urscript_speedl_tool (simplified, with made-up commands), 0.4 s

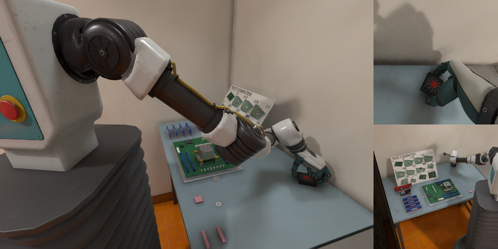R 449 490 537, -1 100 0, 92 0 -40, 70, tips 15 4 125, 24 90 126, 7 90 125, -10 41 66, -22 39 60. Base. Camera 510, -2 41 91, 100 6 0

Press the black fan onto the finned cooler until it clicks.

speedl(in_tool([-0.002, -0.001, 0.007, 0.00, 0.00, 0.00]), a=5)
rq_move(83)
set_thumb([0.000, 0.009, 0.000])
set_index([0.000, -0.009, 0.000])
set_middle([0.000, -0.013, 0.000])
set_ring([0.000, 0.000, 0.000])
set_little([0.000, 0.000, 0.000])
set_base([0.000, 0.000, 0.000])
